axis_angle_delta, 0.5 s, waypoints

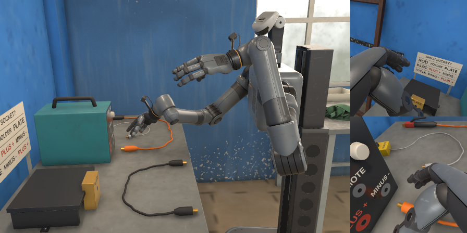R 675 -10 100, 61 35 -71, 30 -93 -20, 96, tips 17 -13 122, 29 106 123, 6 107 124, -13 40 67. L 401 349 433, 72 -35 -60, -60 -75 -27, 96, tips 17 13 122, 29 -106 123, 6 -107 125, -18 -107 121. Base. Camera 383 1365 631, 6 -95 -31, -100 -6 -2

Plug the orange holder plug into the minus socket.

right position: -2.0 -1.1 -2.9; rotation: 0.06 0.63 -0.77 9.6; thumb: 0.0 0.0 0.0; middle: 0.0 0.0 0.0; ring: 0.0 0.0 0.0
left position: -0.1 0.0 0.0; rotation: -0.31 -0.95 -0.04 0.1
base: 0.0 0.0 0.0
